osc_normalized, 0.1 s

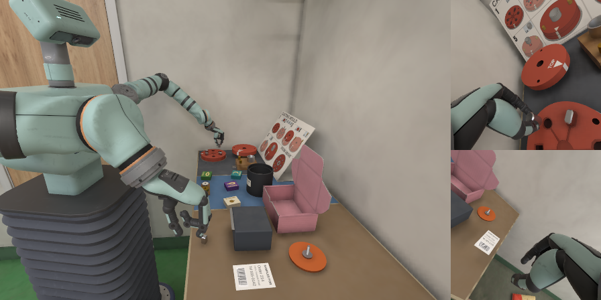R 477 -325 264, 0 0 -100, 100 1 0, 11, tips 12 23 104, 13 56 105, 5 37 62. L 390 618 82, 0 0 -100, -75 -66 0, 5, tips 13 -27 104, 13 -52 106, 6 -38 53. Base. Camera 565 -588 509, -10 93 -36, 99 11 0

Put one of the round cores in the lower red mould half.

[0.000, 0.000, 0.000, 0.000, 0.000, 0.000, 0.72, 0.000, 0.000, 0.000, 0.000, 0.000, 0.000, 0.000, 0.000, 0.000, -0.003, 0.005, -0.044, 0.000, 0.000, 0.000, 1.00, 0.000, 0.000, 0.000, 0.000, 0.000, 0.000, 0.000, 0.000, 0.000, 0.000, 0.000, 0.000]
